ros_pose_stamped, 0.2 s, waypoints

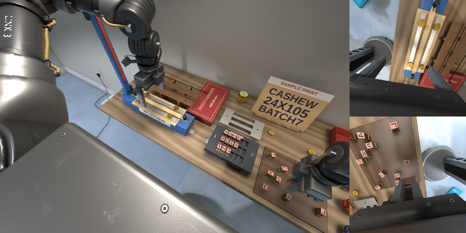R 404 -239 108, 0 -1 -100, -100 1 0, 19. L 431 331 209, 0 0 -100, 100 -2 0, 110. Base. Camera 115 38 621, 52 31 -80, 51 -86 0
right_pose: {position: {x: 0.4042, y: -0.2389, z: 0.1084}, orientation: {x: 0.703, y: -0.711, z: 0.001, w: 0.004}}
right_gripper: {position: 0.0190}
left_pose: {position: {x: 0.4312, y: 0.3307, z: 0.2087}, orientation: {x: -0.715, y: -0.699, z: 0.000, w: 0.001}}
left_gripper: {position: 0.1100}
base: {forward: 0.0000, left: 0.0000, turn_left: 0.000}

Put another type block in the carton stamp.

right_pose: {position: {x: 0.4110, y: -0.1860, z: 0.1071}, orientation: {x: 0.703, y: -0.711, z: 0.000, w: 0.001}}
right_gripper: {position: 0.0000}
left_pose: {position: {x: 0.4307, y: 0.3305, z: 0.2089}, orientation: {x: -0.715, y: -0.699, z: 0.000, w: 0.000}}
base: {forward: -0.0001, left: 0.0000, turn_left: 0.000}
